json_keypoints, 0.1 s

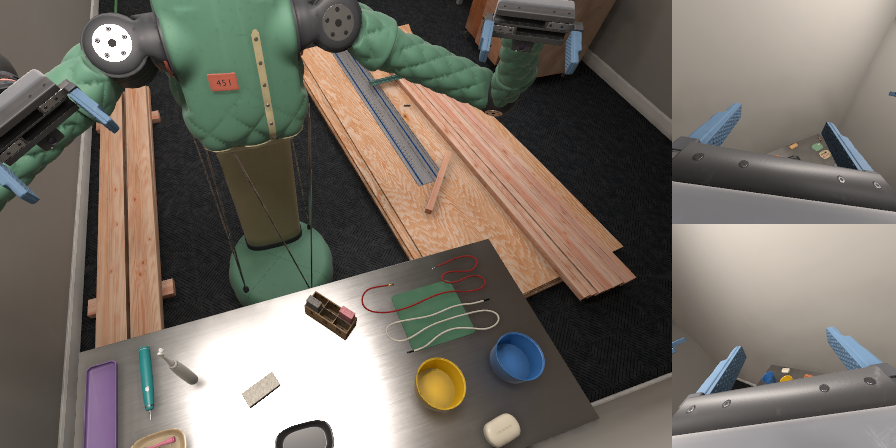R 579 -234 723, 82 56 -7, 54 -82 -20, 110. L 568 396 730, 82 -57 -7, -57 -82 -5, 110. Camera 980 -30 1063, -53 17 -83, 30 95 1
{"right": {"points": [479.9, -301.6, 731.9, 543.9, -181.1, 736.4, 613.9, -287.4, 709.8]}, "left": {"points": [469.4, 463.8, 739.0, 530.8, 342.5, 727.4, 605.0, 449.1, 733.5]}}

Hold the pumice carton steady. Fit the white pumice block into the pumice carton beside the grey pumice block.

{"right": {"points": [479.8, -301.6, 732.3, 543.7, -181.2, 737.0, 613.7, -287.4, 710.4]}, "left": {"points": [469.0, 463.6, 739.5, 530.4, 342.3, 727.9, 604.5, 448.9, 734.2]}}
